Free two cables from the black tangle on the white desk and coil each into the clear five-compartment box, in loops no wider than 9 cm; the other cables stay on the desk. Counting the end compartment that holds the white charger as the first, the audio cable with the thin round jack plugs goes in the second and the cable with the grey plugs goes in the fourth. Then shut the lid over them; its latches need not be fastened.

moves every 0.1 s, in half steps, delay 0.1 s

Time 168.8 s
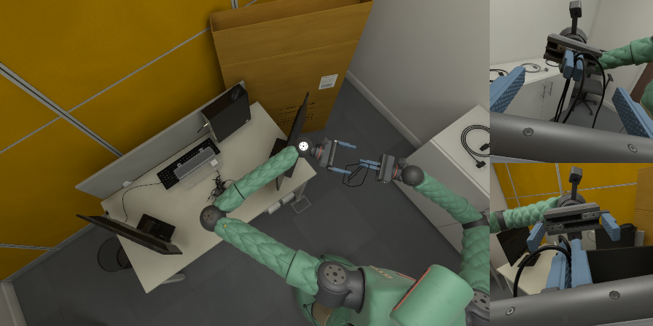C570 R596809355404497528528492596003e745877295 L590809357596504472472500404110e438822295

hold
hold
hold
hold
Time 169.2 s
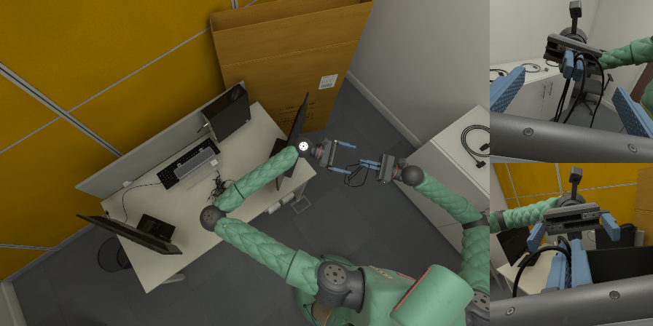C570 R596809355404497528528492596003e745877295 L590809357596504472472500404110e438822295

hold
hold
L480524503518494502491e492510483
L458552505541490502479e482518459
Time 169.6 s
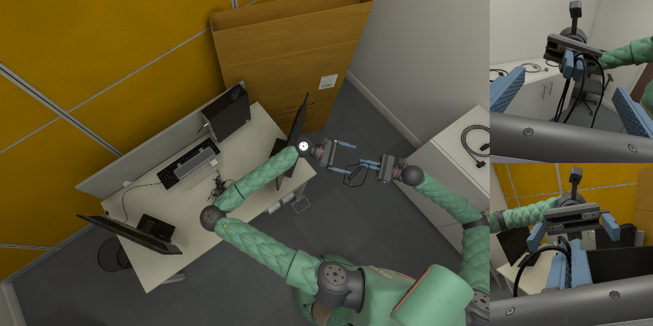C570 R596809355404497528528492596003e745877295 L588811358596505474474505404110e437822293

L456570498557490504500e478512452
L472580488566490502475
L486594480573492504500
L495604472576494507486
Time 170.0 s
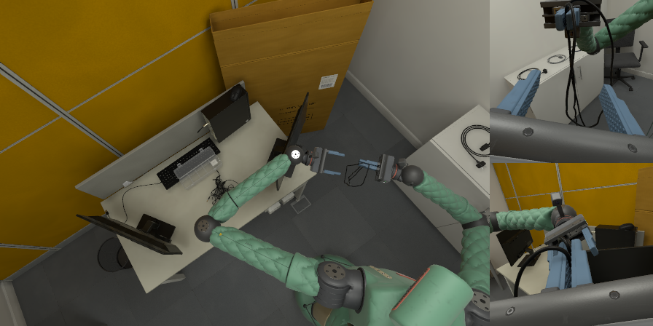C570 R596809355404497528528492596003e745877295 L581826357598515485480543412075e433822284

L499604470576496510500
L500606466578498511486e488494470
L506596469576500512500e493498482
L512586475571500515500e500512492
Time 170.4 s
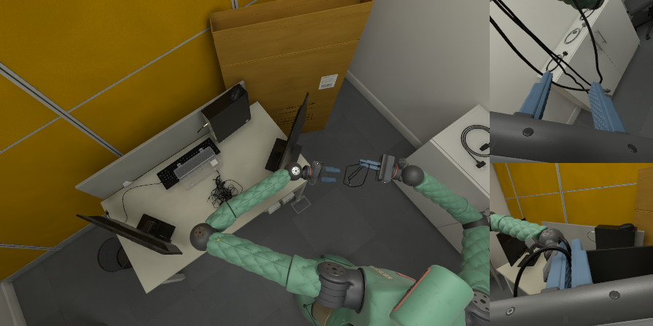C570 R596809355404497528528492596003e745877295 L581852350596527501476586454047e428820274

L524566482544500510500e508536506
L536546488518500504500
L545530495
L552518499
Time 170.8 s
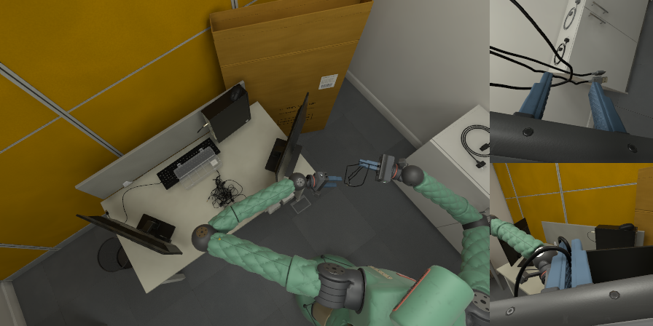C570 R596809355404497528528492596003e745877295 L588863348595530507472592473047e431828277

L555514502
L552512502
L531506498
hold
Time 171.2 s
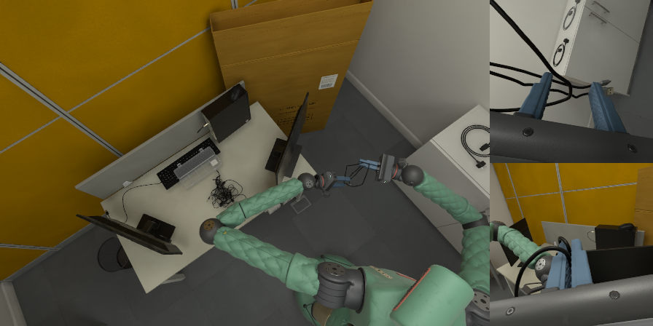C570 R596809355404497528528492596003e745877295 L598866349595530506472592472047e436836284

R500496494 L501498496
hold
hold
hold
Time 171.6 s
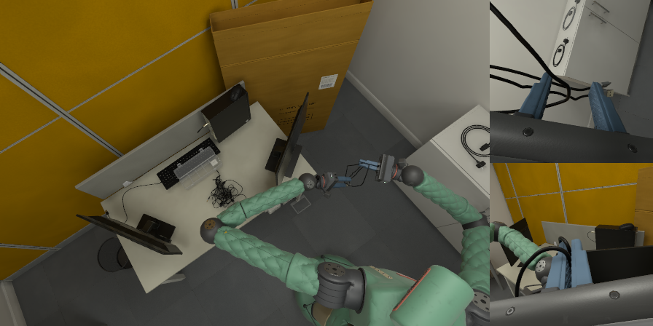C570 R596809355404497528528492596003e745877295 L598867348595531506472592472047e436836284

L501498499
hold
hold
hold
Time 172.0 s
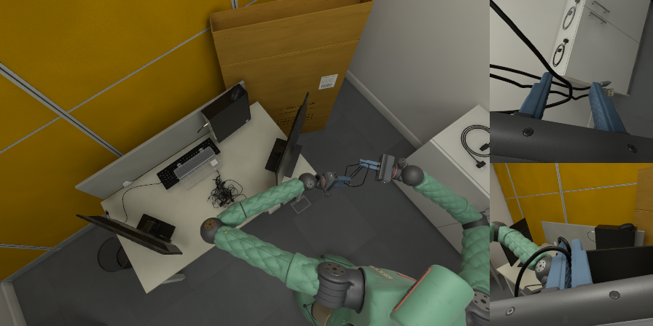C570 R596809355404497528528492596003e745877295 L598867349595531507472592472047e436836284

hold
hold
L506498497500500500484
L510500499500500500470
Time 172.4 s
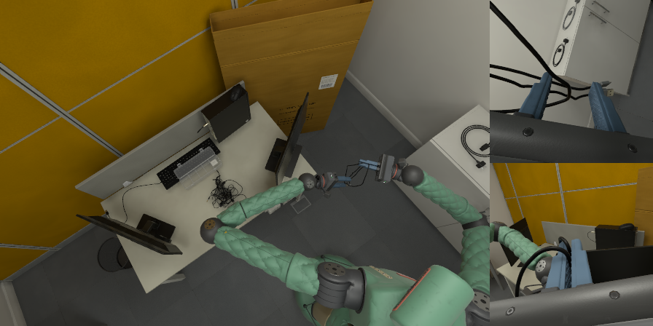C570 R596809355404497528528492596003e745877295 L598867348595531507472592472047e436836284

L511500497
L510498496500500500489
L506492497
L501486499500500500495
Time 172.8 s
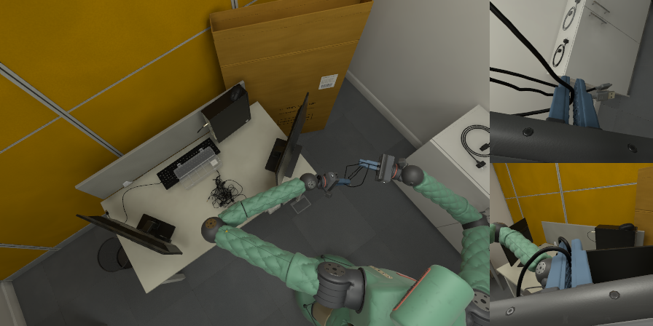C570 R596809355404497528528492596003e745877295 L599867348595530506472592472007e437837285

L494474500500502500500e500492506
L487460501500504500500e494482503
L480440503500506500500
L473422504500510497500
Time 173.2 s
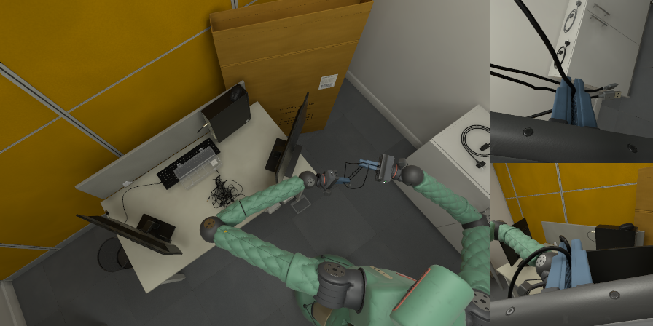C570 R596809355404497528528492596003e745877295 L597861349595530505472592472003e436834285

L470408504500510497500
L472402505501510496500
L477394503501510496500e494474503
L482386501499512496500e501478513
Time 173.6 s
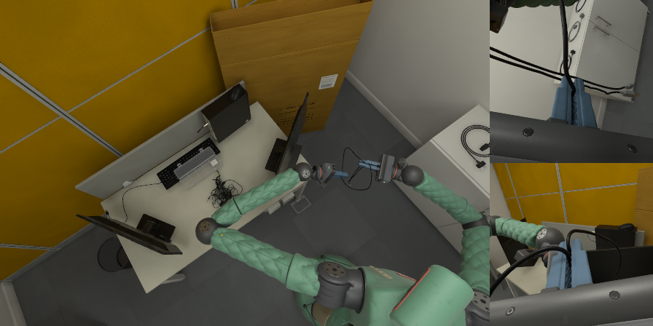C570 R596809355404497528528492596003e745877295 L590842351596528498472593475003e433827282

L489380500500512497500e507486521
L496374499500512497500e514496531
L500372497500512497500e514498537
L501372496499512496500e522502546
